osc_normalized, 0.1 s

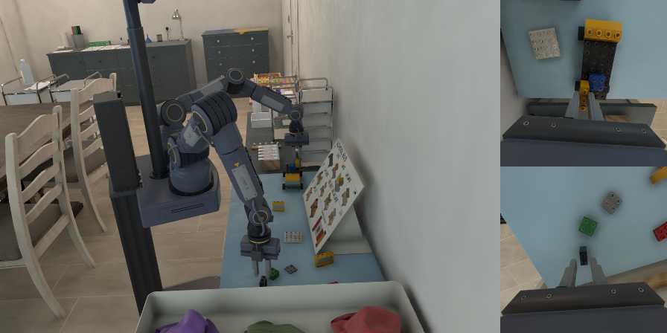R 189 -494 65, 0 0 -100, 82 -57 0, 25. L 612 163 100, 0 -1 -100, -91 40 0, 15. Base. Camera -108 -1428 883, 26 87 -42, 94 -32 -7

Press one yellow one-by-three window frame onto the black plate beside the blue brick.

[0.000, 0.000, 0.000, 0.000, 0.000, 0.000, 0.54, 0.001, -0.003, -0.006, 0.000, 0.000, 0.000, 0.88, 0.000, 0.000, 0.000]
